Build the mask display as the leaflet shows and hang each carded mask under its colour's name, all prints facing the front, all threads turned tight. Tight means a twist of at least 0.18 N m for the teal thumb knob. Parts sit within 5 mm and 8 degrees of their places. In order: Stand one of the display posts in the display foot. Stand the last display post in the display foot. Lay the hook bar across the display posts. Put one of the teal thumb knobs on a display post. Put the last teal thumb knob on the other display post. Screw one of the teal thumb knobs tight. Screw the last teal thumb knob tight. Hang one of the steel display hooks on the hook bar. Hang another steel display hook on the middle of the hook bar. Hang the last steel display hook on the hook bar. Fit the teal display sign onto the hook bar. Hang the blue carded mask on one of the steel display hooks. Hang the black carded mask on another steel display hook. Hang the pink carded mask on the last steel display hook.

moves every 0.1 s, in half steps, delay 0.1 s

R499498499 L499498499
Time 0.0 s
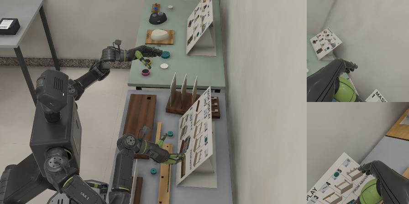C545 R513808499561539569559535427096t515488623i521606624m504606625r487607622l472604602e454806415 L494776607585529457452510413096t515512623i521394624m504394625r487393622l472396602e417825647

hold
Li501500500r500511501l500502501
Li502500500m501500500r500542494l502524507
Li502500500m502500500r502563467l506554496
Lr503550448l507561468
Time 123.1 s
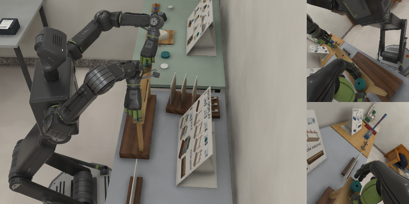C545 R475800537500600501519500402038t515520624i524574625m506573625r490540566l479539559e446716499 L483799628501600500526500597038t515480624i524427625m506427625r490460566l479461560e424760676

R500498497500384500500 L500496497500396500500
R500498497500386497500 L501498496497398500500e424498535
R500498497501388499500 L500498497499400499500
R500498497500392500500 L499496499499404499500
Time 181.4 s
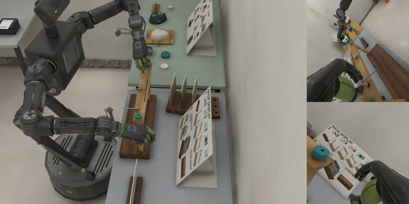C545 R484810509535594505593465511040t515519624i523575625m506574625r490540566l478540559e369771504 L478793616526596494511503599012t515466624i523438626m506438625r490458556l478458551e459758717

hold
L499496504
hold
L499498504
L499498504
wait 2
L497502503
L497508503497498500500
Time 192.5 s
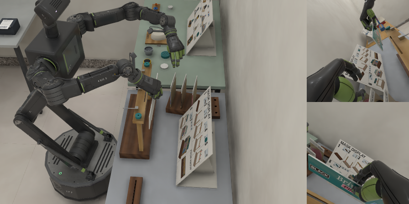C545 R492782559504599513599497490000t515539624i524553626m505552625r490543556l478541551e397742522 L518795621508594466478535591028t515475624i524432625m506432625r490460566l479461559e462773715

R470466595e510460531
R467474589
R469488572
R475504550499498499500
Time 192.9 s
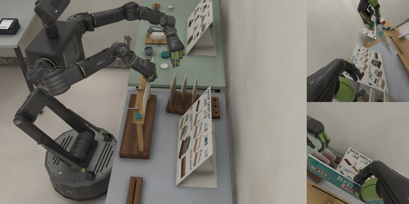C545 R486775579505599513599496489000t515539624i524553626m505552625r490543556l478541551e398735528 L518794621508594466478535591028t515475624i524432625m506432625r490460566l479461559e462773715

R485520525
R493530507500500500500
R497522500
hold
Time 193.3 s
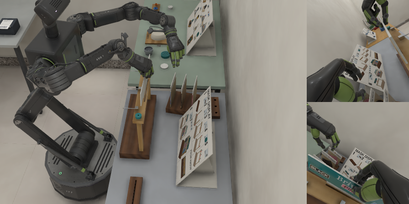C545 R484781583505599512599496490000t515539624i524553626m505552625r490543556l478541551e399735528 L518795621508594466478535591028t515475624i524432625m506432625r490460566l479461559e462773715

hold
hold
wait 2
R498498496
hold
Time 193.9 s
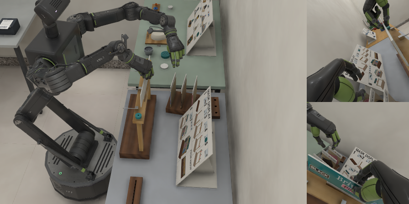C545 R484781583505599512599496490000t515539624i524553626m505552625r490543556l478541551e399736528 L518795621508594466478535591028t515475624i524432625m506432625r490460566l479461559e462773715

hold
R497498500
hold
hold
R494502500503496497500
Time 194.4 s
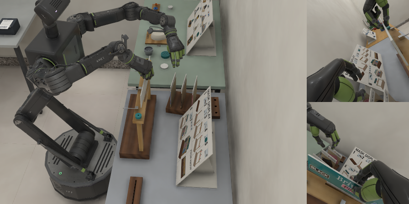C545 R484781583505599512599496490000t515539624i524553626m505552625r490543556l478541551e399736528 L518795621508594466478535591028t515475624i524432625m506432625r490460566l479461559e462773715

R493508499505494494500
R494508497505494494500
R496504499
R499506501
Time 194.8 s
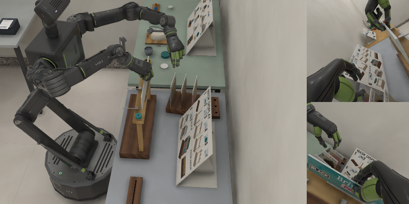C545 R483783583508598516600493494000t515539624i524553626m505552625r490543556l478541551e398738525 L518795621508594466478535591028t515475624i524432625m506432625r490460566l479461559e462773715

R499512501
hold
hold
hold
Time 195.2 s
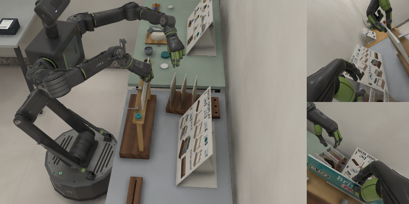C545 R484785583508598515600493493000t515539624i524553626m505552625r490543556l478541551e398739525 L518795621508594466478535591028t515475624i524432625m506432625r490460566l479461559e462773715

R497508500e502498504
R497520500t500511497i498494498m500495498
R497514500t500504499i499498499m500498499
Rt500499500i500501500m500501500
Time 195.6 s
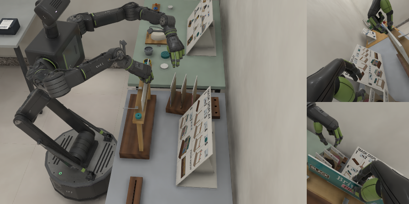C545 R483787583508598515600493493000t515538625i523553626m506553625r490543556l478541551e398739525 L518795621508594466478535591028t515475624i524432625m506432625r490460566l479461559e462773715

Rt500497500i500503500m500503500
Rt500495500i500505500m500505500
Rt500490500i500511500m500511500r500499502l500500503
Rt500494500i500509500m500509500r500498506l500499503
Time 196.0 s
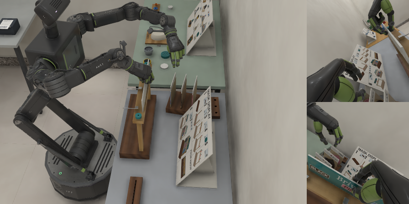C545 R483787583508598515600493493011t515532625i524559626m506559625r490543557l478541551e398739525 L518794621508594466478535591028t515475624i524432625m506432625r490460566l479461559e462773715

Ri500505500r500499504l501498506
Rm501501500l500499504
Rr500500502l500500503
Rl500500502
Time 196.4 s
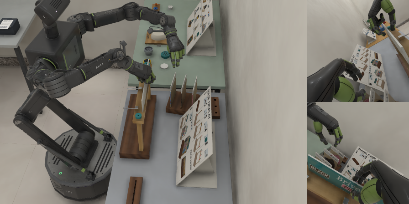C545 R483787583508598515600493493020t515529625i524564626m507564625r490541562l478540558e398739525 L518795621508594466478535591028t515475624i524432625m506432625r490460566l479461559e462773715

Rr500500502
Rr500500502
Rr500500502l501500501
Rr500500502
R497496500 L499500501500498500500t500496500i500505500m500505500
R497478500r500499501l500499501 L499508504500488506500
R497458500r500499501 L497520509500476511500t500496500e494492516
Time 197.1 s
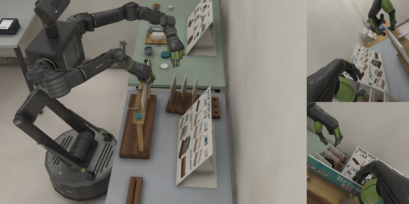C545 R483787583508598516600493493020t515529625i524564626m507564625r490541565l479540559e398739525 L518795621508594466476535591024t515473624i524434625m506435625r490460566l479461559e462773716

R496444496498498496500 L498524511499468513500e491484522
R494438489497492492500 L498526514499466513500t500494499i499504499m500503499r500500498l500499499
R491444475497484486500 L499526513499466516500t499500500i500501500m500501500r500500501l500499500
R487458461495478479500 L499528510499468516500t500496499i500502499m500502499r500500499l500500499
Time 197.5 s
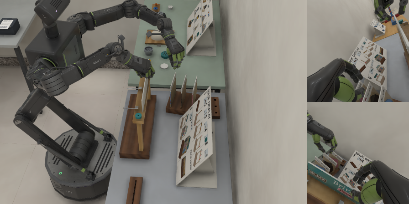C545 R483774580513598514599487500020t515529625i524564626m507564625r490540566l478539560e393737523 L519802624506595468449530580014t515468624i523439625m506439625r490460565l479461559e460770720

R484466447495474476500 L499526510501468514500t500502501i500498501m500498501r500500501l500500501
R482468440493474478500 L499526510501468514500
R482466434494472480500 L499524510499468516500
R480466430494470480500e452538466 L499526513501468517500
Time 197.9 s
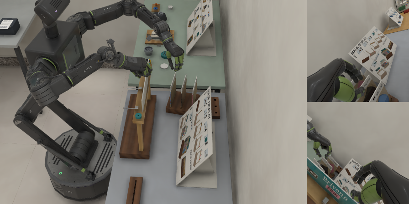C545 R480767569525596513595473517020t515529625i524564626m507564625r490540566l478539560e383745514 L519807626503595469430524568018t515469624i523437626m506437625r490460566l479461559e459767722

R479468423495468485500 L499526513501468517500
R479468420494466489500 L499524510501468517500e503490491
R481472417494466495500 L500526511502468518500e505488486
R484474417494466497500 L500526511502468518500
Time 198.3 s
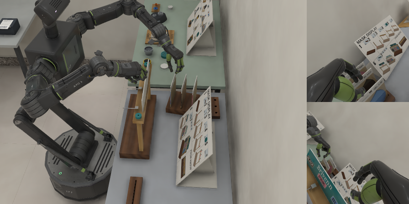C545 R476761552532593516584464541020t515529625i524564626m507564625r490540566l478539560e375753509 L519814628498595470414513549018t515470625i523437626m506437626r490460566l479461560e459765720

R490476420497464500500 L501526514501468517500
R493478425499464501500 L500522511501472517500
R495482441499470501500 L499514507502482510500
R497486456499478501500 L499502504500494503500
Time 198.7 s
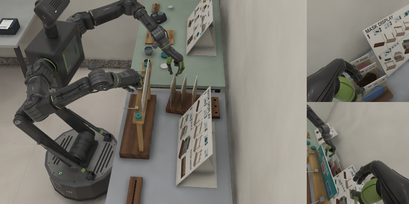C545 R474756534526594524570465563020t515529625i524564626m507564625r490540566l478539560e381754510 L519819630492595470404501528018t515470625i523437626m506437626r490460566l479461560e460766718

R498492479
hold
R497498503
hold
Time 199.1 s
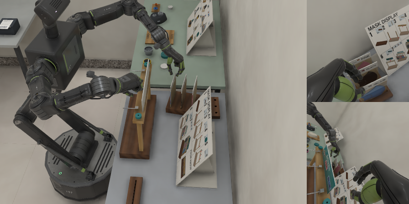C545 R474755531525594524567466566020t515529625i524564626m507564625r490540566l478539560e384754511 L519819630492595470404501528018t515470625i523437626m506437626r490460566l479461560e460766719

R499498501500500500500
hold
L497500500
L497500500
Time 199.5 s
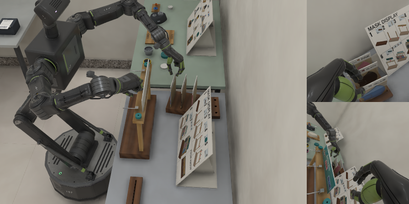C545 R474755530524594524567465566020t515529625i524564626m507564625r490540566l478539560e384754511 L519819630492595470404501528018t515470625i523437626m506437626r490460566l479461560e460766719

hold
hold
L499512501
L497526503
L497532503
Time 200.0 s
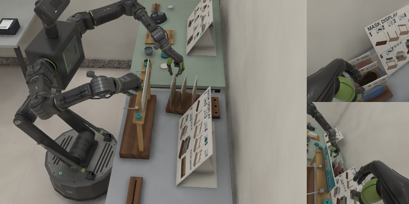C545 R474755531524594524567465566020t515529625i524564626m507564625r490540566l478539560e384754511 L519821630492595470404500528018t515470625i523437626m506437626r490460566l479461560e460767718

L499530501
L499518501
hold
hold
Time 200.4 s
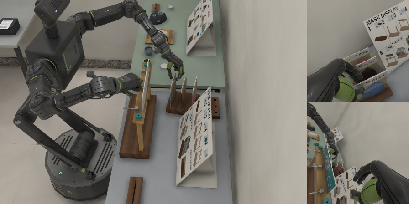C545 R474755531524594524567465566020t515529625i524564626m507564625r490540566l478539560e384754511 L519827630492595470404500528018t515470625i523437626m506437626r490460566l479461560e461769718

Lt500498500i500502500m500501500
Lt500494499i500504499m500503499r500500499l500500499
L499498501t500494500i500506500m500505500r500500501l500501500
Lt500495500i500506500m500505500r500500501
Lt500496500i500505500m500505500r500500501
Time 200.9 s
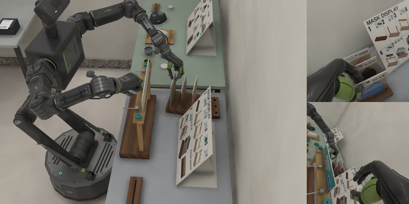C545 R474755531524594524567465566020t515529625i524564626m507564625r490540566l478539560e384754511 L519827630492595470404501528007t515464624i523442626m506441625r490460566l478461559e461769718

Lt500496500i500507500m500505500l501500500
Lt500496500m500505500r500500499
Li500505499m500505500
Lt500497498m500501499
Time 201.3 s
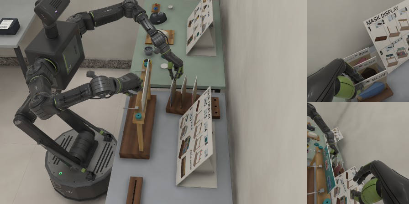C545 R474755531524594524567465566020t515529625i524564626m507564625r490540566l478539560e384754511 L519827630492595470404501528000t515462625i524447626m506447626r490460566l479461559e461769718

Lt501491497i499505498m500502498r500500498l500499499
Lt501486495i498507497m500503497r500500497l500500497
Lr500500497
L497496503i498508497m499504498r500500497l501500497
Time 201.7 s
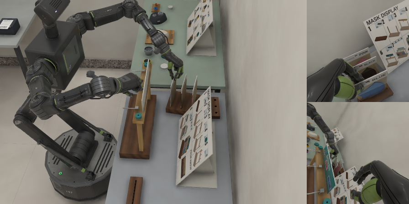C545 R474755531524594524567465566020t515529625i524564626m507564625r490540566l478539560e384754511 L519827630492595470404500528000t515461624i524447626m507447625r490460563l479461557e461769718

L497486503r500500497
L499472501r500500497l501499498
L499462501r500500497l500500498e499480499
L499458501e497478500
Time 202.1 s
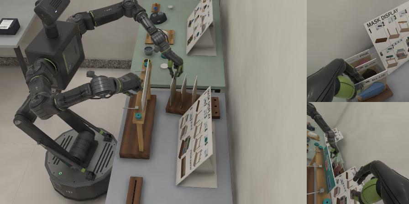C545 R474755531524594524567465566020t515529625i524564626m507564625r490540566l478539560e384754511 L519822630492595470404501527000t515461624i525447626m506447625r490460560l479460554e460767718

L499460501r500499497l500500498e497482500
L497468503
L497480503
Lt502488496m500505498r499499499l500499499
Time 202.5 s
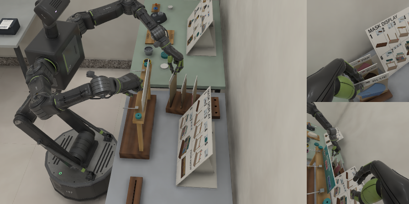C545 R474755530524594524567465566020t515529625i524564626m507564625r490540566l478539560e384754511 L519816630492595470404501528000t515461624i524448626m506446625r490459557l479460552e460764719

hold
hold
L497476500r500499499l500499499
L496452499
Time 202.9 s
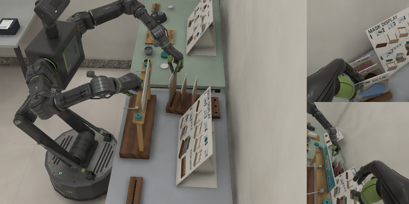C545 R474755531524594524567465566020t515529625i524564626m507564625r490540566l478539560e384754511 L519814630492595470404500528000t515461624i524448626m506446625r490458557l478459551e460763719

L496424496
L493408496e495460490
L491394495500498500500e494452486
L487392493e494452483
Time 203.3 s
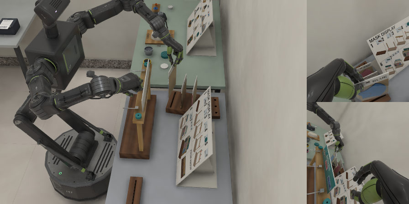C545 R474755531524594524567465566020t515529625i524564626m507564625r490540566l478539560e384754511 L518796629492595470404501527000t515461624i524448626m506446625r490458556l478459551e458755717

L481392488e493452478
L480392487500498500500
L473394485
L467394483500496500500
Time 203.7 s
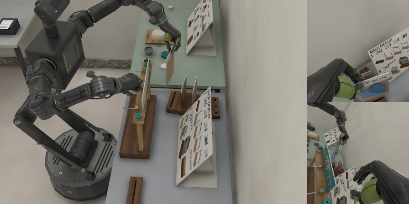C545 R474755530524594524567465566020t515529625i524564626m507564625r490540566l478539560e384754511 L514772626493595470403501526000t515461624i524448626m506446625r490458556l478459551e456745713

L462400479500496500500
L458402475500496500500e482448467
L451406474500494500500e479444464
L445410471500494500500t503487495r500499500e476448461
